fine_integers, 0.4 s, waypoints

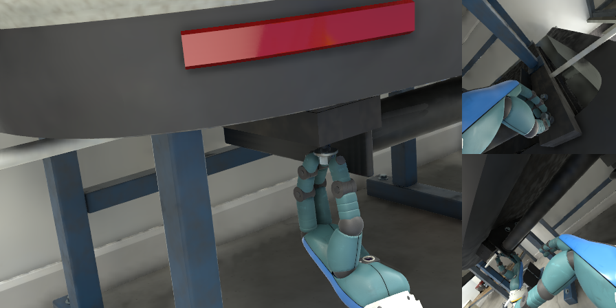R 346 47 98, 12 99 0, 99 -12 0, 96, tips 15 -12 123, 21 106 124, 4 106 125. L 450 244 172, 0 0 100, -98 21 0, 13, tips 15 -32 124, 24 -60 125, 6 -60 125. Base. Camera 8 667 363, 79 -56 -27, -60 -80 -11
34631,4660,9753,-12942,-11455,-12952,9600,1488,-1235,12267,2117,10588,12375,380,10608,12547,45043,24430,17210,-53,17,13545,1313,1508,-3188,12385,2379,-6025,12521,598,-5977,12524,0,0,0

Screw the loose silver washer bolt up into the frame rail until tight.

34627,4647,9751,-12943,-11452,-12955,9600,1489,-1235,12267,2118,10632,12479,380,10608,12547,45133,24549,17215,-99,29,16576,0,1824,-5781,11374,2165,-4932,12056,599,-4821,11942,-11,-14,2
